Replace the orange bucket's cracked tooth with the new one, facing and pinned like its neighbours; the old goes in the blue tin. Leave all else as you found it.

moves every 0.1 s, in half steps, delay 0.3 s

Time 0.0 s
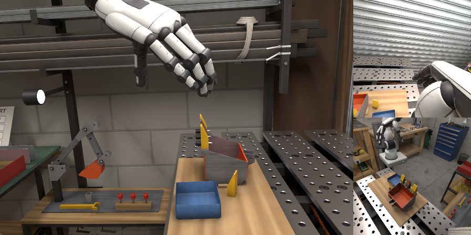C515 R496518395522592533585498448136t521485675i530648677m506649678r482650673l460647646e431483288

hold
B501495500
B504483500
B508468500
B511456500
B512453500
R502500500 B511458500
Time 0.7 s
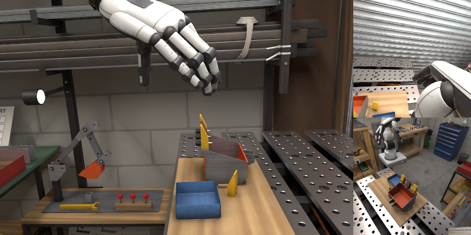C515 R500518395523592533585498448136t521484675i530648677m506649678r482650673l460647646e434483288

B507471500
B503487500
hold
hold
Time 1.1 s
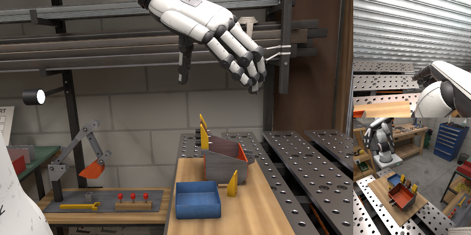C515 R521518396522592533585498448136t521484675i530648677m506649678r482650673l460647646e454483289

hold
hold
hold
hold
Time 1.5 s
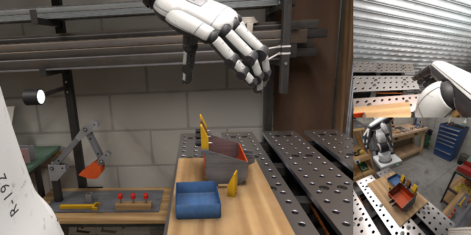C515 R521518396522592533585498448136t521484675i530648677m506649678r482650673l460647646e457483289

hold
Ri499500500m500493500r500499500
Ri496500500m500459494r500474501l501492504
Ri494500500m501425465r501432485l504456509
Ri493500499m503430440r503414443l509417484
Rm504462440r503444429l509422443
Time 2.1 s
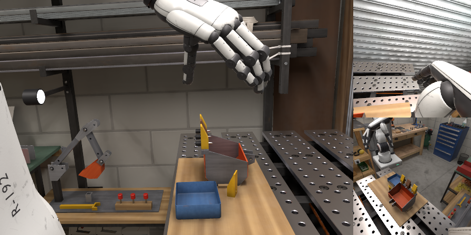C515 R522518396522592533585498448136t521484675i530649677m506647678r482649673l460647646e457483289

Rm502489466r502480449l505463437
Rm500498488r501498482l501496460
Rm500499496l500501489
R500500500t500502500i500499500r500501493l501500495
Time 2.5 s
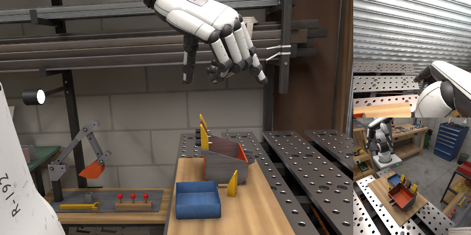C515 R521518396522592533585498448100t521484675i522646677m508567628r484562633l467573642e457483289

R495504505497496495500t500507501i500494500m500500499
R489510514494492491500t500512501i500491500
R485520526488488488500t500515501i500492499
R480526535485482483500t500513500i500491499
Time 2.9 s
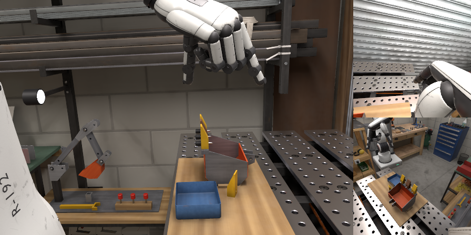C515 R521518396522592533585498448095t522485675i521642678m509562605r486556598l470555587e457483289

R477528541483480481500t500512500i500489500
R475530540483480479500t500512500i500488500
R475530540483480479500t500512500i500488500
R475532540483480481500t500511500i500488494
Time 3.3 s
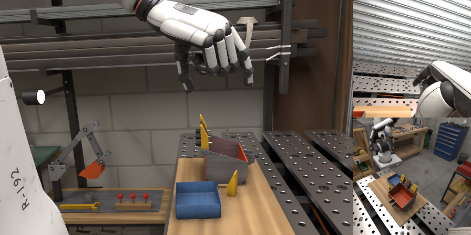C515 R519522401528592527589486456072t522502677i522630678m509562605r486557594l470555585e459482292

R475532540481480480500t500509496i500488487
R475532540481480478500t500509490i502488480
R475530538483478479500t500510483i500497491
R475530536483478481500t500506487i501497493
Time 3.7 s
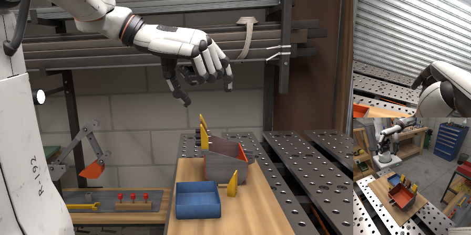C515 R513528410539590519590466473049t522517677i522613676m509562605r486557594l470555585e460482298

R477530537483480481500t501503491
R475530536483480479500t500501499i500499500
R476530534483480479500t500505498i500497500m500500497r500501497l500500498
R478532535483478481500t500502497i500500499m500500501r500501500l500500499
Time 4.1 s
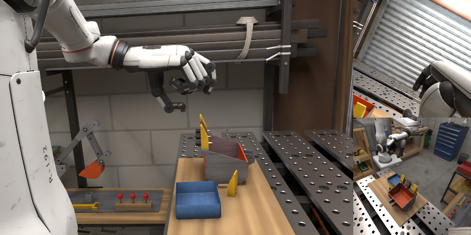C515 R508535418551585513586449493031t522530661i523602660m509562605r486557594l470555585e460481305

R478532535483478481500t500502500i500498498m500500499r500500499
R480532533483480479500t501506498i501494497m500500496r500501497l501501497
R480532533483478479500t501499498i500501499m500500501r500500501l500500501
R482534531483478481500
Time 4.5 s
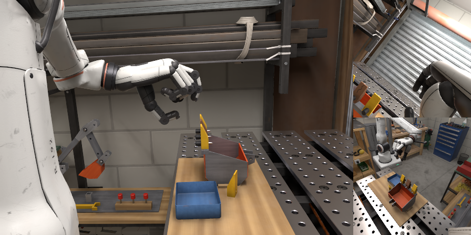C515 R503541426563577511576436514026t522534657i523599658m509562604r486557592l470555584e458482313

R487532530483480481500t500496499
R488534532483480479500
R491534531483478479500l501500500
R492536531483478481500
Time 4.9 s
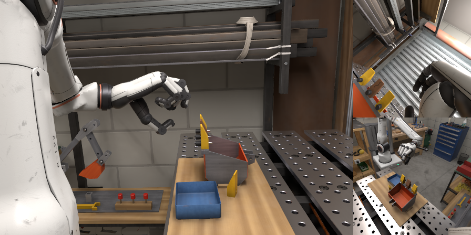C515 R499548434573568512561428534025t523534655i524599656m509561605r486557593l469555584e456483320

R497538530483480481500
R501540531481480480500
R505540531481480480500
R509542532483480481500
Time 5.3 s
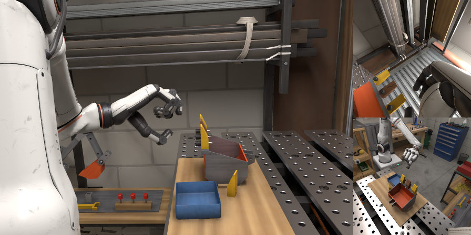C515 R497555442581557515542426552027t523532654i523600656m509562606r486557594l470555585e454484327

R515544531483480481500
R518544527483482483500
R517534521488486488500
R512524514492488490500
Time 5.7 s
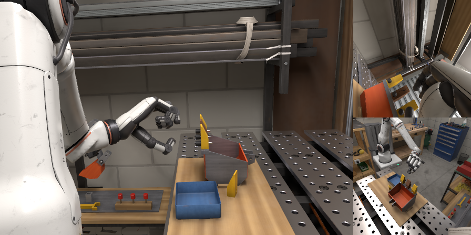C515 R498564449587546519522430567027t523532654i523600656m509562606r486557594l470555585e453487335

R507512505
hold
hold
hold
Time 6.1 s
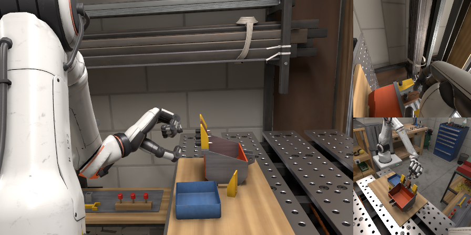C515 R501572455589539524507436576027t523532654i523600656m509562606r486557594l470555585e454489341

hold
R503498496
R503496496
hold
hold
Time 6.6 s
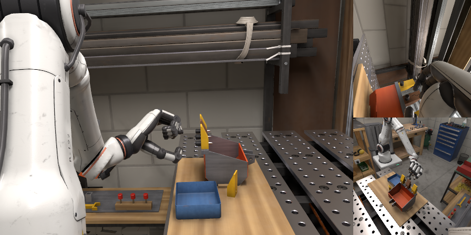C515 R501572455589538525506436576027t523532654i523600656m509562606r486557594l470555585e455489342

hold
R507500507t501507500i501496500
R515500517i501490500
R524500527i501496500
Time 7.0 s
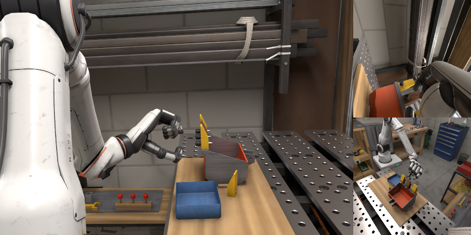C515 R501572455589538525506436576027t523532654i523600656m509562606r486557594l470555585e455489341

R530498528t500503500i500496500
R535498522i500497500
R536498514t500502500
R532500506t500502500
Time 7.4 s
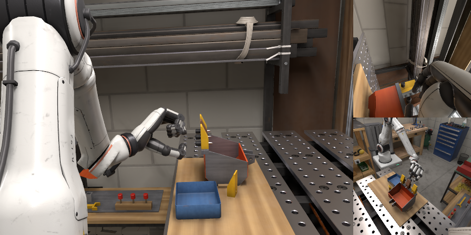C515 R505572460589538524507436576018t524539654i525594656m509562606r486557594l470555585e455490344

R527498499t500501499i500498499m500500499r500500499l500500499
R521496496t501500500i500499500m500501500r500499500l501500500
R517496495t500501500i500498500r500500499l500500499
Rt501504499i501495499m500500497r500501497l500501497
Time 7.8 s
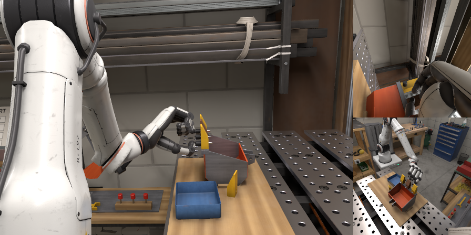C515 R512572463589538524507436577014t524542654i525591656m509561605r486557594l470555585e458492346

Rt500501500i500499500m500500501r500500501l500500501
R500500498i500501501m500500501r500500502l500500502
hold
Ri500501500
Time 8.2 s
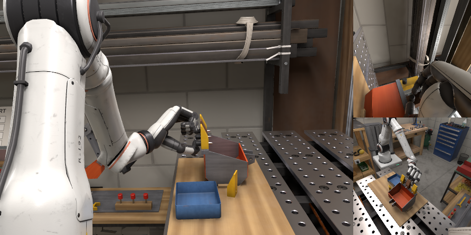C515 R515572463589538525506436576010t525544654i525588656m509562603r486557591l470556583e459491346

Rl501500500
Rt500505501i500495500
Rt500505500
Ri501495500
Rt500503500i501494500
hold
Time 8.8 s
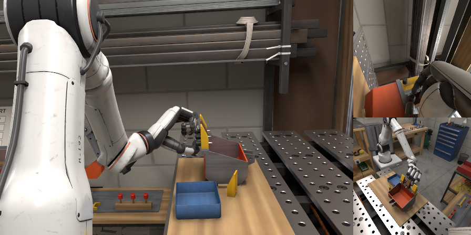C515 R515572463589538525506436576010t525544655i525590657m509562605r486557594l470556585e459491346

Rt500502500i500498500
Rt500500499i500498498
Rt500502498i500495497m500500498r500500497l500500498
Rt500505497i501493496m500500495r500500496l501500496
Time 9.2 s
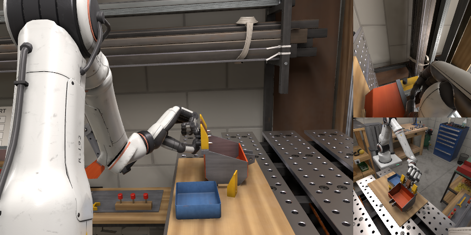C515 R515572463589538525506436576003t525549655i526583657m509562605r486557594l470556585e459491346

Rt501506497i502493497r500500496
R494498497t501507498i501492497m500500495r500500496l501501496
R482498499t501506498m500500496r500500496l501501496
R468498498m500500496r500500496
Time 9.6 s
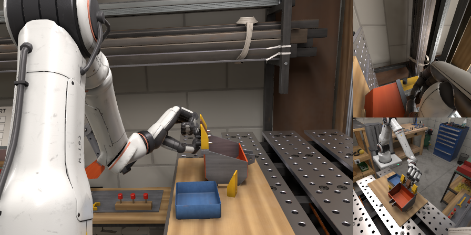C515 R515572463589538525506436576002t524549654i526582656m509562603r486557591l470556583e459491346

R462498499m500500496r500501496l500501497
R461498501m500500496r500501496l500501497
R463498502m500500496r499501496l500501497
R474498499m500501496r499501497l500501497
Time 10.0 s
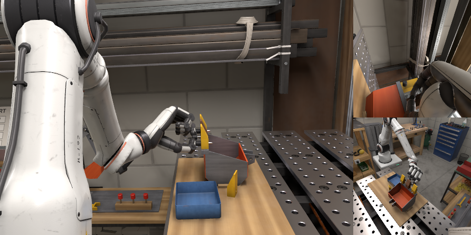C515 R511572463589538525506436576001t524550654i526582657m509562597r486557586l470557578e458491346

R490498498
Rm500502498r500502498l500501498
hold
hold
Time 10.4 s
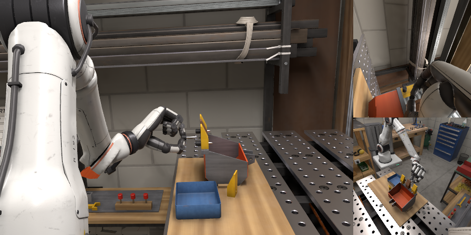C515 R504572464589538525506436576001t525550654i526581657m509562592r486558582l470558574e455492347

R496504497493500503500r499502499
R492510499485500503500
R489518502479498506500
R491528503472498509500
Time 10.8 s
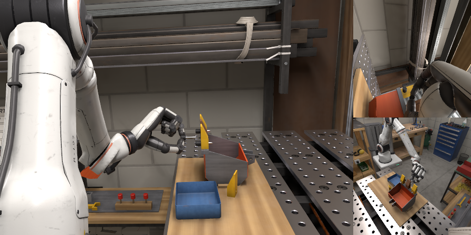C515 R503572464589539525507436577002t525549654i526581657m509564589r486560580l469559572e455492347

R496536501470498511500
R500540502467498513500
R504540501467498513500
R508542501467496513500
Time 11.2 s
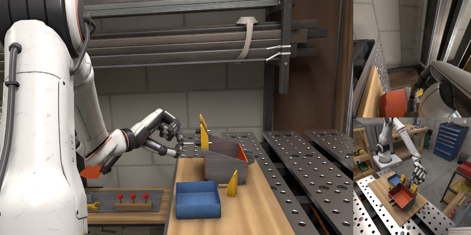C515 R501578464587547517509452587002t525549654i526581657m509564589r485561579l469559572e455491346

R510542502467496513500
R510542502467498513500
R508538501472498511500
R506532501476498510500
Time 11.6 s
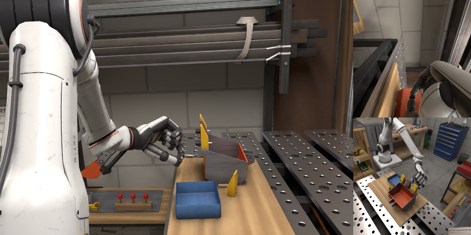C515 R501588464583555507510473596002t525549654i526581657m509564589r485561579l469559572e456492347

R504526499484498507500
R502522498493498505500
R500518498
R500514498500500502500
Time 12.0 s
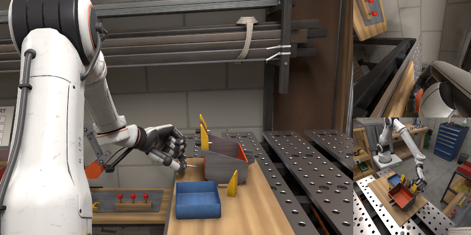C515 R503598465579561493510498599002t525549654i526581657m509564589r485561579l469559572e457494351

hold
R500500498
hold
hold
